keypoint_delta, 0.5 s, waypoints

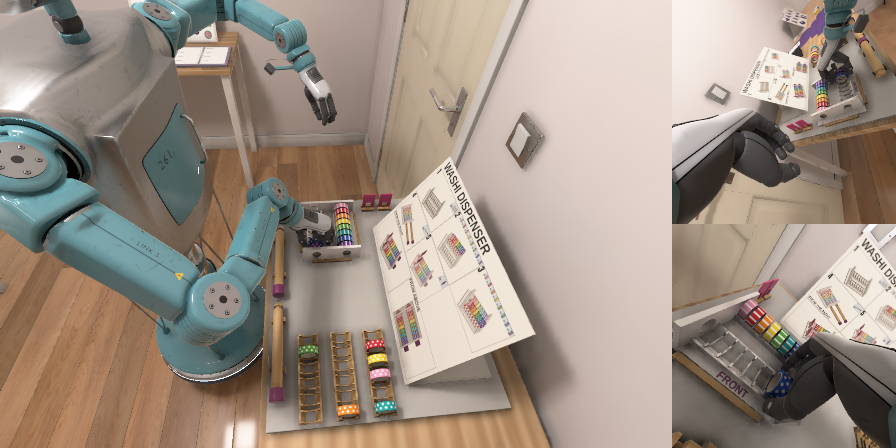R -27 712 515, 0 100 0, 100 0 9, 31, tips 15 15 124, 15 78 125, 6 44 67. L -19 545 837, 17 99 2, -64 9 76, 16, tips 16 -31 124, 24 -62 125, 6 -62 125. Base. Camera 760, 3 78 63, 100 -4 0

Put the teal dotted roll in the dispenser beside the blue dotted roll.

R505461485496500499505500500t501500500i501500500m500500506 L500500500497501504503500497t500500500i500500500m500500500 B500500500
